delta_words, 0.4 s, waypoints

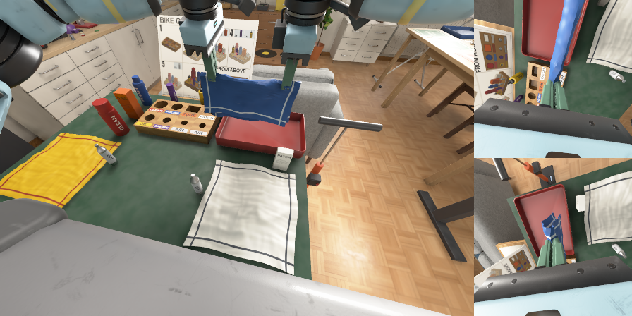R 117 184 368, 5 99 16, -22 17 -96, 2. L -62 186 412, 3 99 16, -24 17 -96, 2. Base. Head 12 52. Camera 416, 0 79 61, 100 0 0

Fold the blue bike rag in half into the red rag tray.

R right 32 down 9 away 43 tipaway 4 tipright 1 close 2 L right 33 down 9 away 41 tipaway 4 tipright 1 close 2 B500500500
